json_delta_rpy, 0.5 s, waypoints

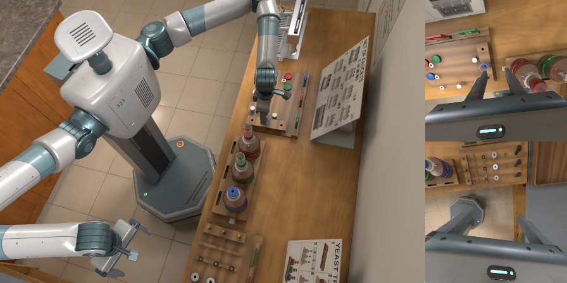R 427 -430 383, 0 0 -100, 0 -100 0, 128. L 505 289 177, 0 0 -100, 26 -97 0, 51. Base. Camera 819 -334 1345, -34 31 -89, 84 52 -14

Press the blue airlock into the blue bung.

{"right": {"position": {"x": -0.1, "y": 0.3, "z": 0.1}, "rotation": {"roll": -0.1, "pitch": -0.1, "yaw": 0.0}}, "left": {"position": {"x": -14.9, "y": 47.6, "z": -56.0}, "rotation": {"roll": 0.2, "pitch": 0.0, "yaw": 0.0}}, "base": {"forward": 0.0, "left": 0.2, "turn_left": 0.0}}
